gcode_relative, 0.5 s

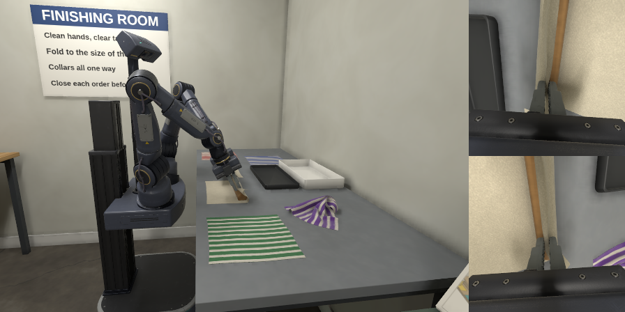R 403 -239 45, 45 0 -89, 89 0 45, 8. L 402 -78 45, 45 0 -89, -89 0 -45, 5. Base. Camera 246 -1209 401, 14 96 -22, 99 -14 1

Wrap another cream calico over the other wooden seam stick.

T1 G91 G1 X-1.2 Y-0.3 Z-1.0 A-0.2 B-0.8 C0.0 S7.7
T2 G91 G1 X-1.3 Y-0.2 Z-0.9 A-0.1 B-0.9 C0.0 S0.7
